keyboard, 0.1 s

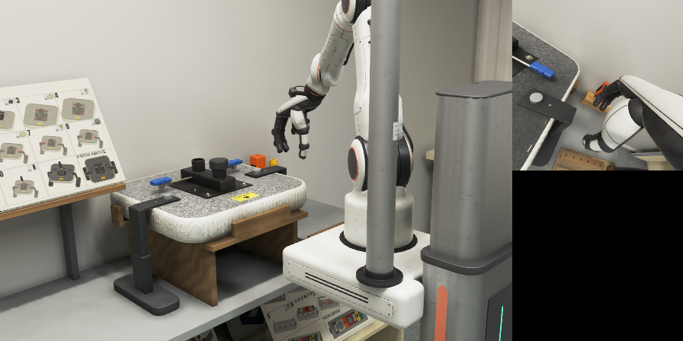R 97 445 1816, -2 100 1, -57 -2 82, 75, tips 21 16 177, 33 111 178, 9 112 178, -14 57 94, -30 56 84. Base. Camera 748, -1 27 96, 100 3 0

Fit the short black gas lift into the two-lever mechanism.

> d22 f4 w11 e1 x3 thumb 0 -9 0 index 0 1 0 middle 0 2 0
